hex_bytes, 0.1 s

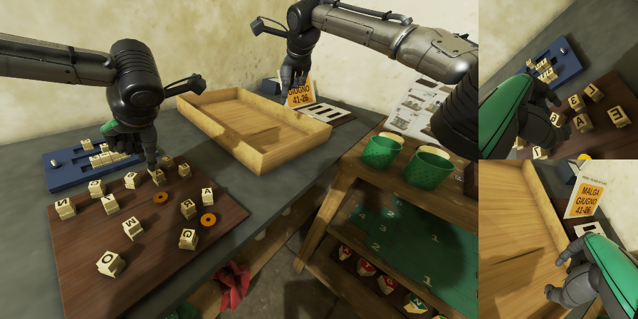R 147 166 565, 2 100 -1, 24 0 97, 20, tips 16 22 124, 15 71 126, 7 43 74, -10 41 66, -22 39 60. L -189 254 331, -1 100 -1, 72 0 -69, 19, tips 15 -23 124, 15 -71 125, 7 -43 74, -10 -40 66, -22 -39 60. Base. Head -10 14. Camera 328, 4 58 81, 100 -7 0

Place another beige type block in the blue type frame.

800800800800800800C9680080080080080080080080080080080080080080080080382581B800800800CD6800800800800800800800800800800800800800800800800800800800800
